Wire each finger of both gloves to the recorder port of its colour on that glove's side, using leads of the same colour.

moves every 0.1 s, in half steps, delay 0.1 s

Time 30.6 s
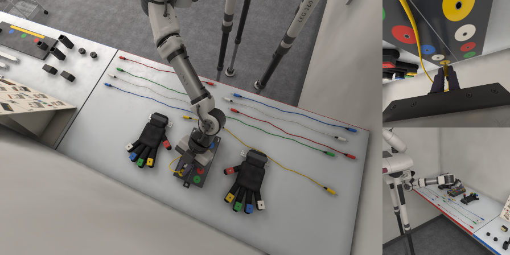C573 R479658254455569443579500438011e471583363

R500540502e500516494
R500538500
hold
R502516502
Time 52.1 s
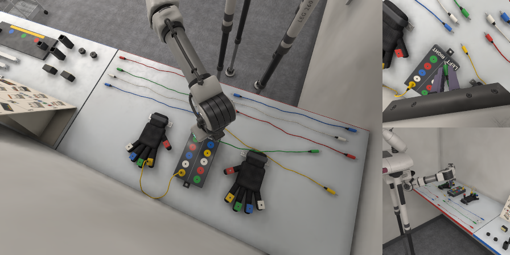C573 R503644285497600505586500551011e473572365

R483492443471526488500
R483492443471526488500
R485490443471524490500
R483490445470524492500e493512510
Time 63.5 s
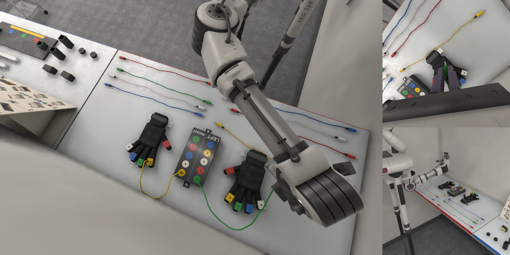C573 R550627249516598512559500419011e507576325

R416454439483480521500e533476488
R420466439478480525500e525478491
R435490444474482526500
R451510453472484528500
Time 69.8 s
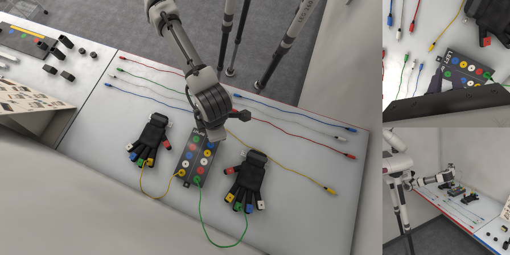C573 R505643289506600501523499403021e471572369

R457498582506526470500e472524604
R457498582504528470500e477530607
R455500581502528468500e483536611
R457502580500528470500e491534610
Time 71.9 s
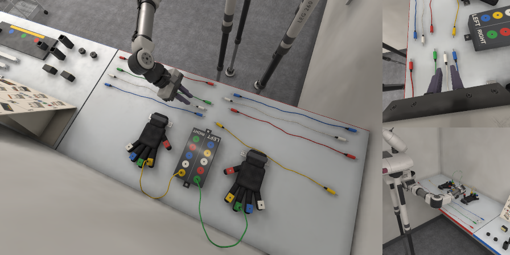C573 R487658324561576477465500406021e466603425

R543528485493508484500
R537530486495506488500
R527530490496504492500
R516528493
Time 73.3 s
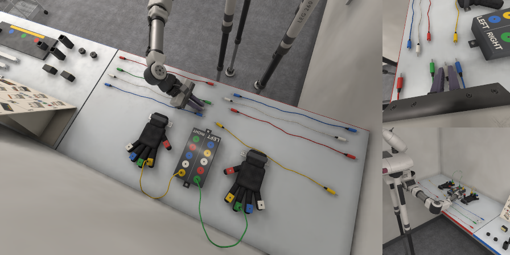C573 R497669320568566470460500408011e468616426

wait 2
R500476500504494506500
R500450498505488514500e483442477
R498430494509482523500e478416465
R497426490510478527500e479408453
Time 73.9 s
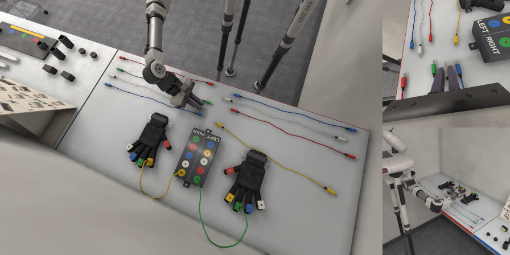C573 R497664320566570474464499407010e466611424

R495432482508476531500
R494444472508476533500
R490460463506476532500
R489474457506476532500
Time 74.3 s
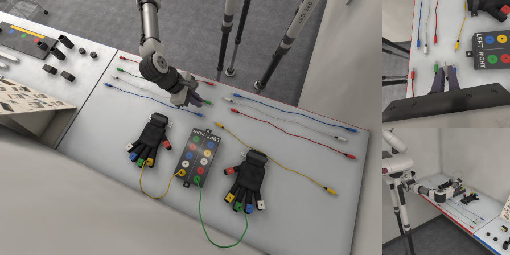C573 R497651316553584488479499402010e463593413

R487484451504476532500
R487488449502476532500
R487492449502476532500e509456426
R487492449500476534500e512456429
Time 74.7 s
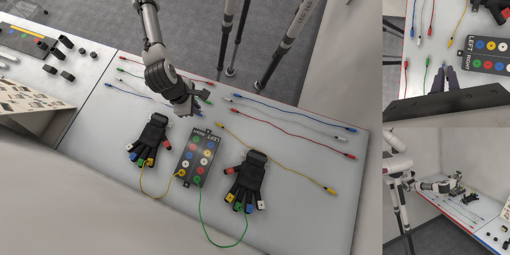C573 R495646307534594499496500400010e463583396

R487490447498476534500e516458433
R487490447496476534500e518466439
R487490449496476532500e520468443
R485490449494476532500e521466449
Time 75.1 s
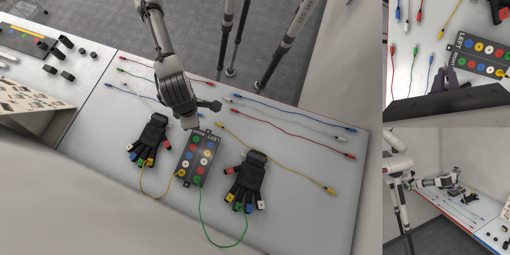C573 R492645296511599501513500401010e466575382

R485490447492476532500e521472453
R487490447490474533500
R487490447490474531500
R487490447488476531500e512496469
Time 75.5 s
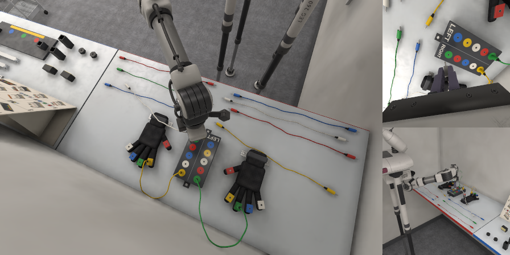C573 R489643286489599497530500405010e470569373

R485490447486476529500e506512474
R487490447484476529500e505508480
R487490447484476529500
R487490447484476529500
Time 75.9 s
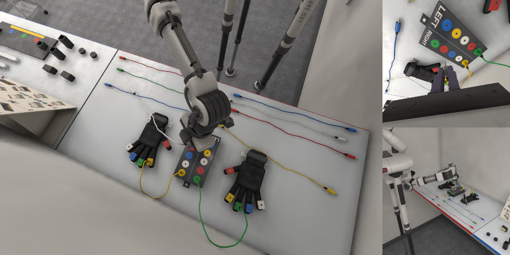C573 R487641275470594484546500411010e472570367

R487498451482474529500
R487508455480474527500
R488532467480476525500e496512500
R491552479481478523500e494520500
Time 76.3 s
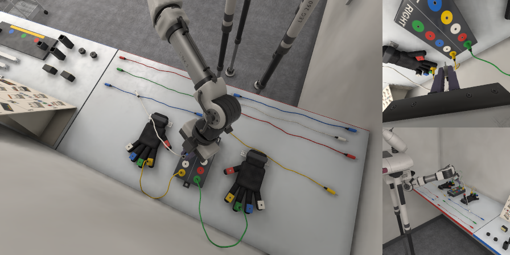C573 R484641265456584467561500420010e474570364

R496558492487484515500
R498548496494492508500
R498530500
R500518500
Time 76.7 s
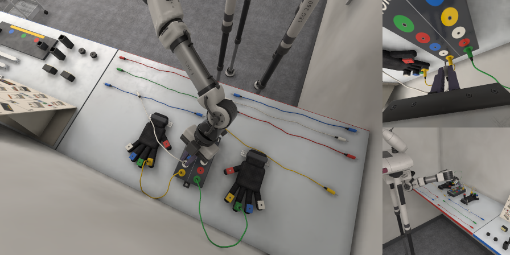C573 R483651262452574454569500428010e473575363

hold
hold
hold
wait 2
R500508502498500502500
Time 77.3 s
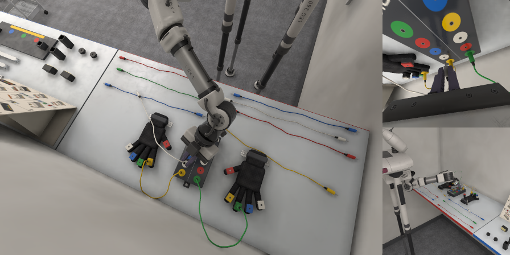C573 R483653262451574454569500428010e472576363

R500516502
R500518502498500502500
R498512500
R498512500
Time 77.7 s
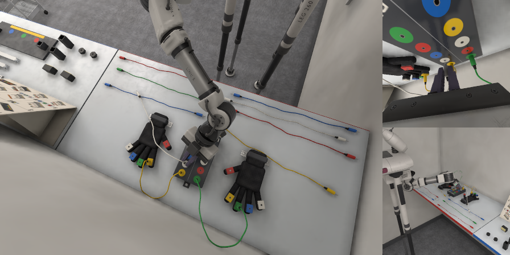C573 R483656262451573453569500428010e472578363

R500518500e500506496
R500524500e500510494
R500530500e500512494
R500532500
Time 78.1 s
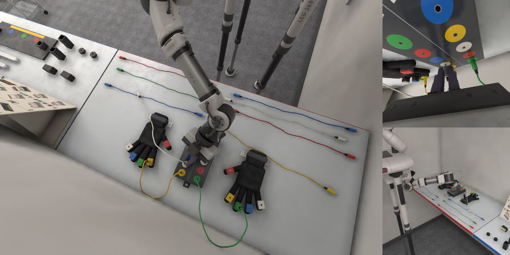C573 R483659262450573453569500428011e472580362

R500536502
R500530502
R500528502
R500514502
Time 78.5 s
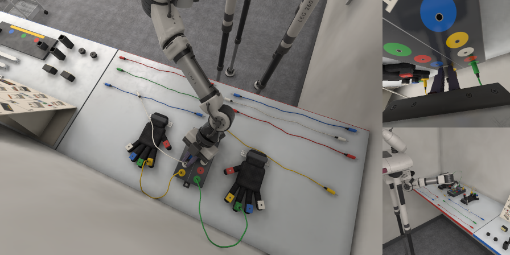C573 R483661262449571451569499428011e472582361

R500504502
R500502502
hold
hold
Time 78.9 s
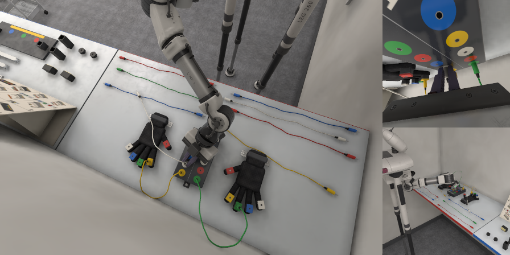C573 R483661262450573452569500428011e472582362

R502500500502500498510
hold
R500500502500500500500
hold
hold
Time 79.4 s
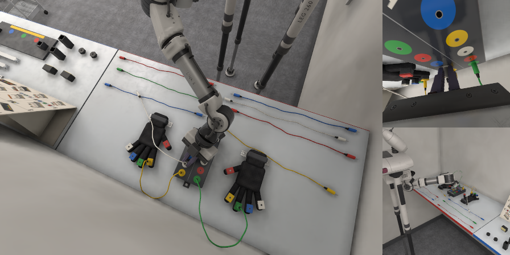C573 R483661262451573453569500428014e472581362

hold
R506490504502498498500
R515470513504494496500e499470514
R522448527509488491500e498448532
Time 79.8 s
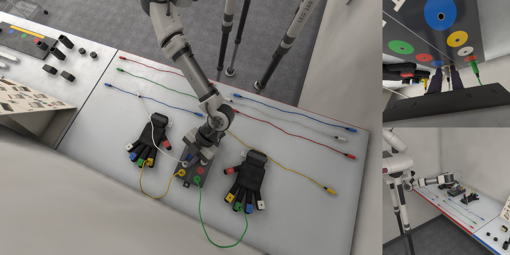C573 R484659263452574453570500428021e472581362

R525432542515482487500
R517436551519478485500e486458571
R497452554521476483500e477490581
R475476555523474481500
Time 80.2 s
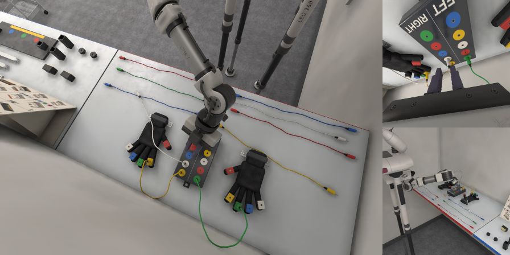C573 R488647271464582455579501438021e470571372

R459490554525474482500
R453498553525474484500
R453500551525474485500
R451500551527472488500
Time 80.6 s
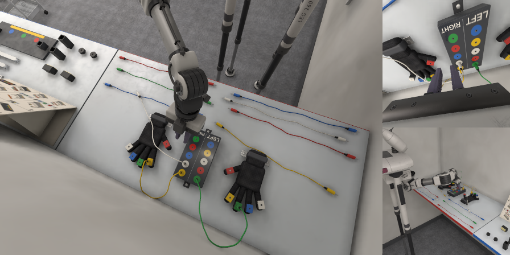C573 R479644282482592465589500454021e467571386

R451500551527472488500e497504524
R451500551527474490500
R451500553529474492500
R451498551528474494500
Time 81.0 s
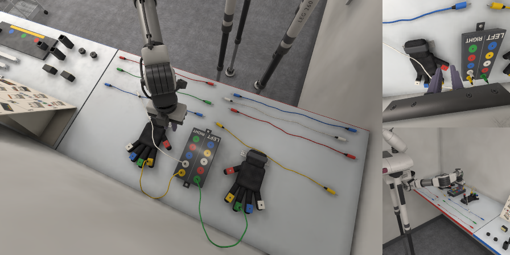C573 R469644292495598480596499471021e465572392

R451498551528472494500
R451498551530472496500
R451498551530474498500e503494486
R451498551530474498500e505488484
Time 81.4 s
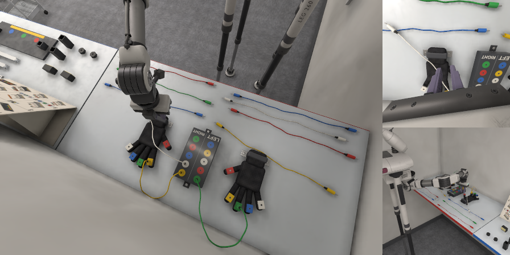C573 R459644303500600500600500490021e465574393

R451498551530474500500
R451498551530474502500
R451498549530474502500
R451496551530474504500
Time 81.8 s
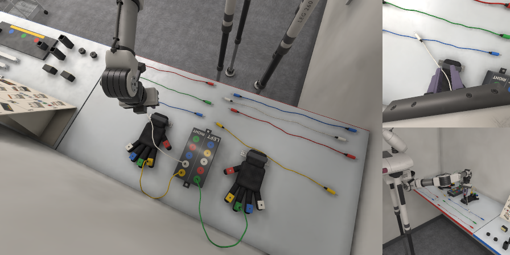C573 R449644313499598520600500509021e466573389

R451496549528472506500e505488486
R453500547528472508500e505486486
R455504543528474508500e505490486
R462514538526476508500
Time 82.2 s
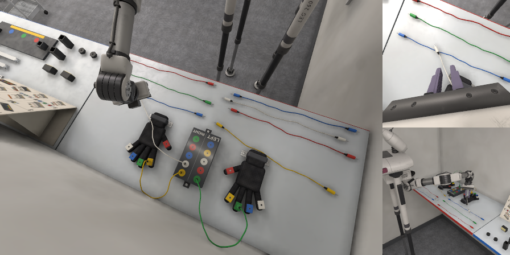C573 R440644323489592538596500528021e467571387

R468524530525476510500
R479538521523476509500
R487554511521478511500
R494556504517480509500
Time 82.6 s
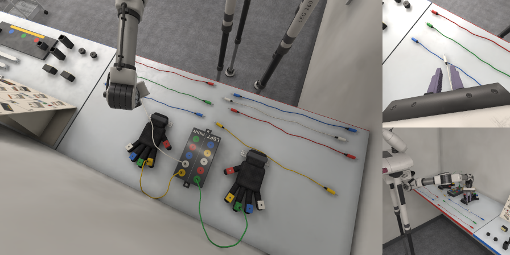C573 R434650329477583550590499543021e467572383

R498548500513484509500e502518472
R500532500510490507500
R500518500
R500508500502498500500
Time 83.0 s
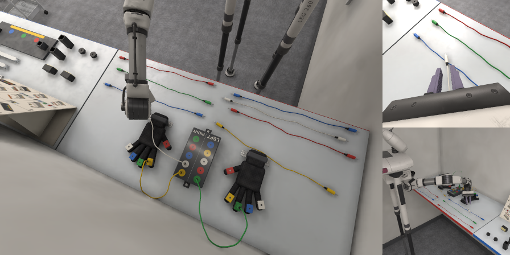C573 R433658329467577554586500552021e467577378

hold
hold
hold
R493506514496502500500
R486514529494502498500
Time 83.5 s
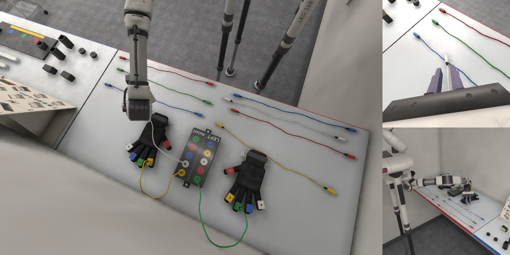C573 R433659329467577554585500552021e467577378

R481522541492502496500
R482524539494502496500
R486528531496502496500
R489528521498502498500
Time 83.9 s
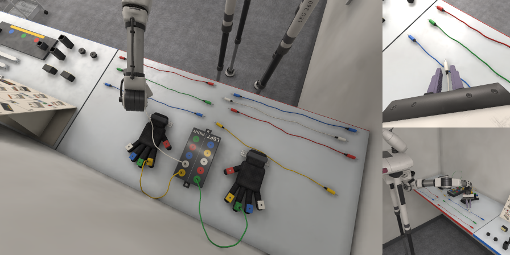C573 R429663336470580551586500551021e465578385

R493528514
R495524510e498508500
R498516504
hold
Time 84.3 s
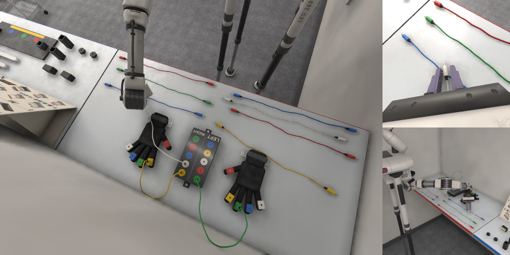C573 R428669339470581551587500550021e464581387

hold
hold
R500500500498500500480
hold
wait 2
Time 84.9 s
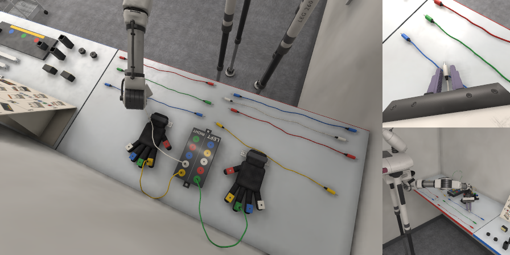C573 R428669339471581550587500550021e464581387

hold
hold
hold
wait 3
R500476500494502496500
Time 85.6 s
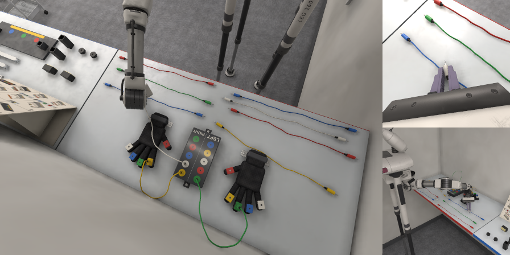C573 R428669339471581550586500550011e464581387

R500450496487504491500
R499424488477506489500
R500416474471508484500e506462538
R499420452467510482500e507470524
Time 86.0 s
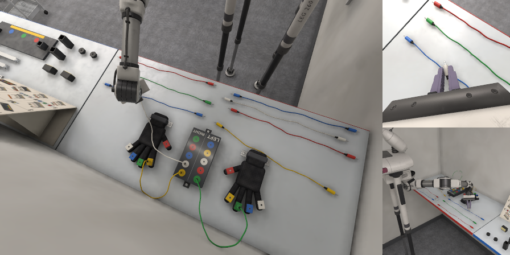C573 R428660338476586544588500548011e464577393

R496432432467510482500
R495448414467510484500
R496460402465510486500
R497468392465510486500e500518460
